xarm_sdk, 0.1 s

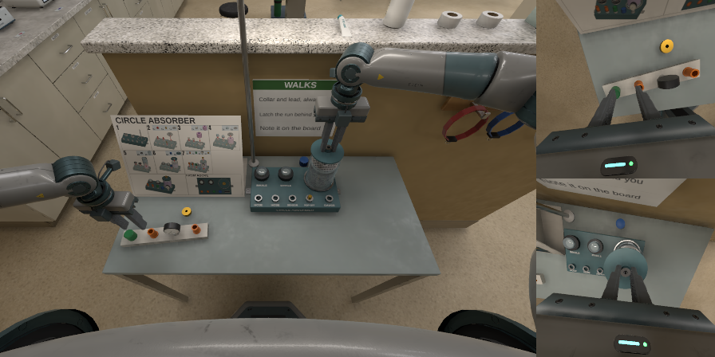R 610 -185 228, 0 1 -100, 0 -100 -1, 21. L 410 418 91, 0 0 -100, -2 -100 0, 46. Base. Head 0 55. Camera 128 1 749, 57 0 -82, 0 -100 0
right.set_servo_cartesian([609.7, -185.2, 227.6, -179.7, 0.2, -0.1])
right.set_gripper_position(141)
left.set_servo_cartesian([410.2, 417.6, 90.7, 180.0, -0.1, -1.1])
left.set_gripper_position(307)
base.move(0.0, 0.0, 0.0)
head.move(0.1, 55.0)

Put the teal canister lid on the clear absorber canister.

right.set_servo_cartesian([614.6, -189.2, 226.8, -179.9, -0.2, -0.2])
right.set_gripper_position(128)
left.set_servo_cartesian([398.1, 450.4, 78.6, 180.3, -0.1, -0.2])
base.move(0.0, 0.1, 0.0)
